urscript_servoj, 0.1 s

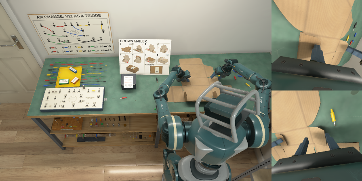R joints 92 31 -117 53 -60 59 15, 630 -244 52, 14 25 -96, -1 -97 -26, 58. L joints 69 6 -74 41 -85 57 26, 631 -23 23, 15 -58 -80, 0 -81 58, 0. Torso joints 383. Base. Camera -375 396 1360, 57 1 -82, -2 -100 -2
servoj([1.6134, 0.5390, -2.0335, 0.9332, -1.0412, 1.0358, 0.2686]) # right
rq_move(120) # right
servoj([1.2092, 0.1107, -1.2948, 0.7145, -1.4834, 1.0030, 0.4551]) # left
rq_move(255) # left
set_torso([0.383])
set_base([0.000, 0.000, 0.0000])

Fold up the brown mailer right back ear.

servoj([1.6084, 0.5637, -1.9517, 0.9344, -0.9553, 1.0636, 0.2189]) # right
rq_move(138) # right
servoj([1.2034, 0.0942, -1.2975, 0.6825, -1.4844, 1.0013, 0.4386]) # left
set_base([0.000, 0.000, 0.0001])
